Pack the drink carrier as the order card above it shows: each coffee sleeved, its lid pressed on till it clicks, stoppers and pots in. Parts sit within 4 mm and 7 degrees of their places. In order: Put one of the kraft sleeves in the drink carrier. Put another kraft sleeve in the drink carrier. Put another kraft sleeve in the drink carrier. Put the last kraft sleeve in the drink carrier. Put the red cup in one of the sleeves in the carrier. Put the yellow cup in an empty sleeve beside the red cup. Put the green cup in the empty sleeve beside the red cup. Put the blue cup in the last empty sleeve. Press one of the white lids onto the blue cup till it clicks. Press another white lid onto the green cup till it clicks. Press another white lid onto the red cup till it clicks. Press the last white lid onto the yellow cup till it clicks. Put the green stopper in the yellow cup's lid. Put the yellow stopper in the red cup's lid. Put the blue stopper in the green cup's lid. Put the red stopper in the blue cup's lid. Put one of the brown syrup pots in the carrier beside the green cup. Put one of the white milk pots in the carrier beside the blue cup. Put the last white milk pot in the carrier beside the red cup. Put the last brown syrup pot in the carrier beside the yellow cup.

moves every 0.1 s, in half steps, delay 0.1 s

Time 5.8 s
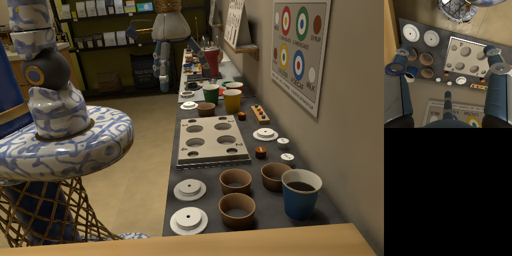C526 R488541415500600500526500597142t500418647i571541647m429541647e413447418

hold
B502504505
B506513519
B511525536
B515535550
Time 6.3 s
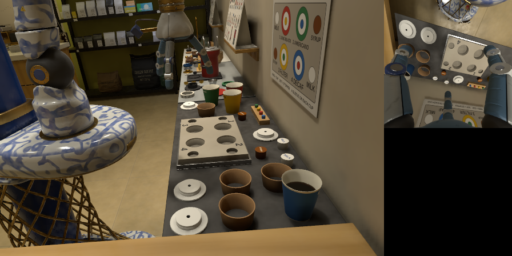C526 R491541422500600500522500598142t500418647i571541647m429541647e415447421

B517541558
B517543561
B516540557
B514532546
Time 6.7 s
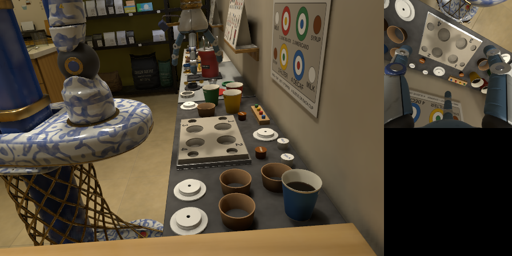C526 R501541456500600500504500600142t500418647i571541647m429541647e426447441

B510521530
B504509513
hold
hold
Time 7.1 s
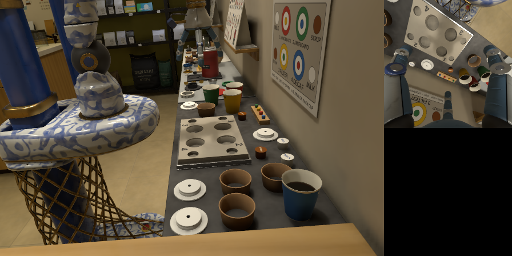C526 R503541471500600500497500600142t500418647i571541647m429541647e430447453

hold
hold
hold
R500496506t500503500i498499500m502499500
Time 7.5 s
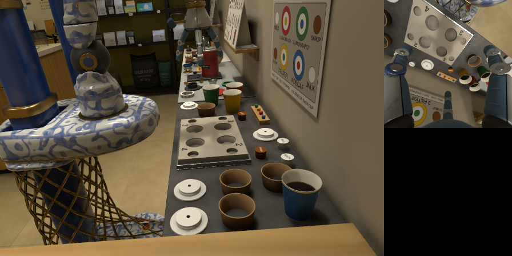C526 R503541471500600500497500600142t500418647i571541647m429541647e430447453

R501496515t500508500i493496500m507496500
R502510530t500512500i490494500m510494500
R503528546t500511500i491495500m509495500
R503548563t500508500i491495500m509495500
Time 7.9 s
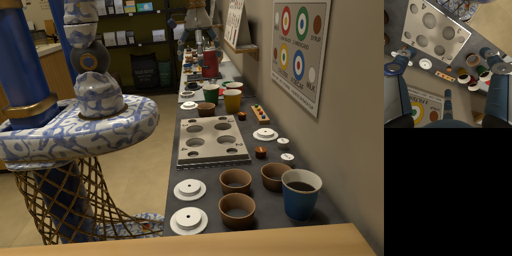C526 R503542476500600500497500600128t500428647i562536647m438536647e431447453

R504560572t500506500i491495500m509495500
R505564576t500505500i491495500m509495500
R505566576t500505500i491495500m509495500
R505566576t500506500i497498500m503498500
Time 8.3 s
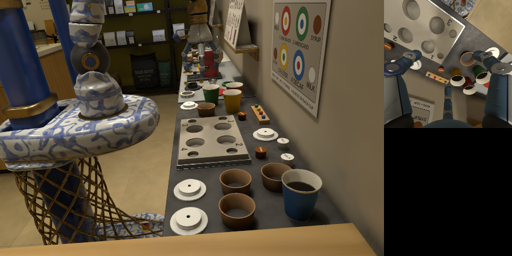C526 R504555492499600499497501600107t500436647i552530647m448530647e442450459

R505566576t500507500i497498500m503498500
R503568575t500508500i497498500m503498500
R503570575i487492499m513492499
R504576567t500498500i499500500m501500500
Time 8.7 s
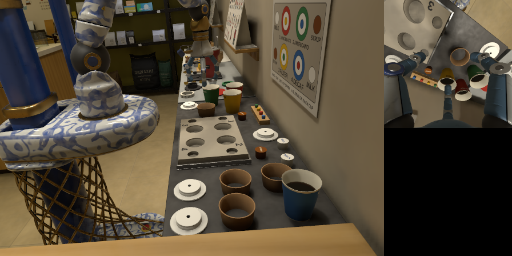C526 R505571508499600499497500600094t500445647i548528647m452528647e455455468

R503582556t500501500i501500500m499500500
R502584541m496503500
R503580527
R502562513
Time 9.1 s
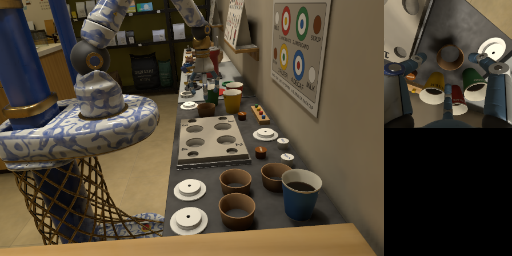C526 R505589520499600500497500600091t500446647i546526647m454527647e466465480

R501542503501500498500
R500520500
hold
hold
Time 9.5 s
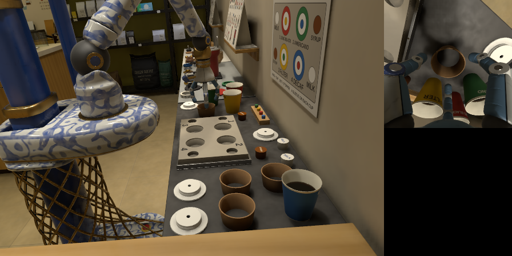C526 R506597521500600500497500600091t500446647i546526647m454527647e470471484

R501500498
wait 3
R498508499
R497518497
R499524497
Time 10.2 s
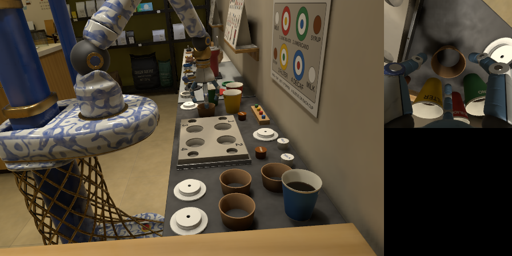C526 R506597521500600500497500600091t500446647i546526647m454527647e470471485

R500524500
R500518500
R500510500
R500504500
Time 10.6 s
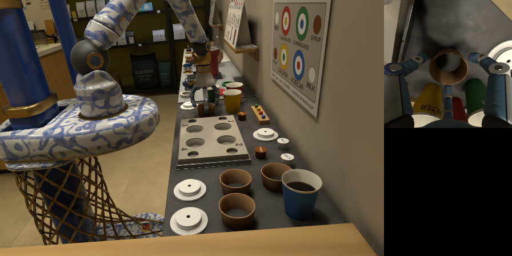C526 R505603521500600500497500600091t500446647i546526647m454527647e472474486

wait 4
Rt500502500i498499500m502498500
Rt500505500i496498500m504497500
hold
Rt500504500i496498500m504498500
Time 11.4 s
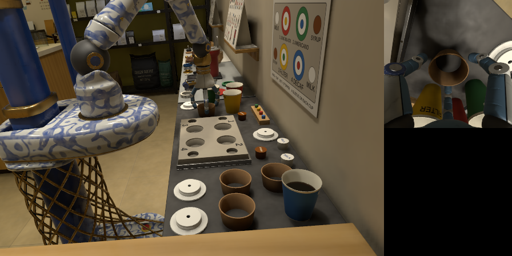C526 R505603521500600500497500600088t500448647i545526647m455526647e472474487

Rt500504500i496498500m504498500
Rt500505500i496498500m504498500
Rt500505500i496498500m504497500
Rt500505500i495498500m504497500
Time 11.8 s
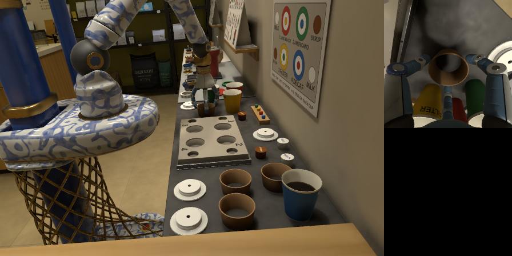C526 R505603521500600500497500600077t500454647i541523647m460523647e472474487

Rt500502499i497498499m503498499
Rt500506498i492495498m508495498
Rt500511498i487492497m514492497
Rt500512498i485492497m515492497
R500496500
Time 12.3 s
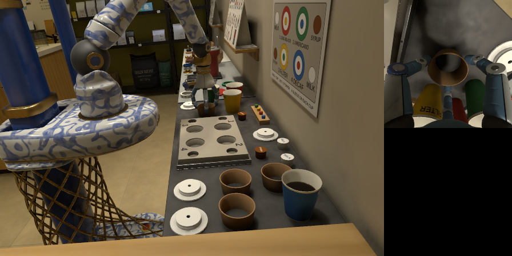C526 R505603521500600500497500600073t500456646i539522646m462522646e472474487

R501482498i486492497
R499464496
R501448490500502500500
R505440480
